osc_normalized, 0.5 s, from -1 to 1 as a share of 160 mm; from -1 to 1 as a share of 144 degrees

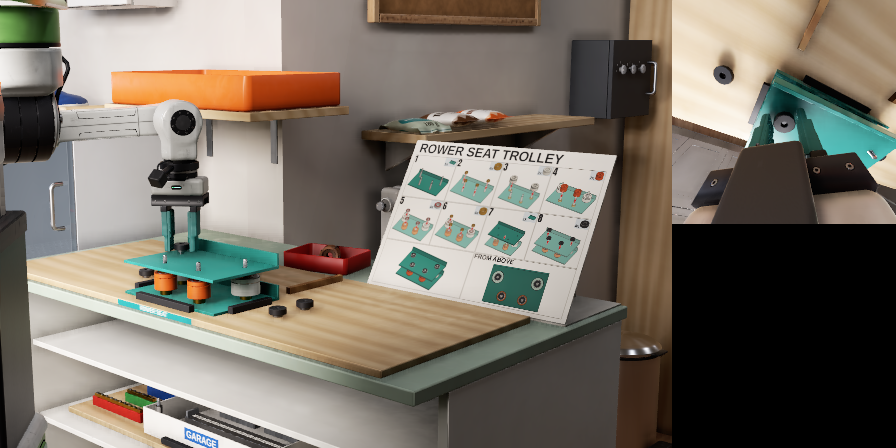R 751 -199 91, 0 0 -100, -20 -98 0, 35. Base. Camera -1092 -309 449, 98 -9 -17, -9 -100 0

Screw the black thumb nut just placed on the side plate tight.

[-0.003, 0.003, 0.003, 0.001, 0.000, 0.419, 0.26, 0.000, 0.000, 0.000]
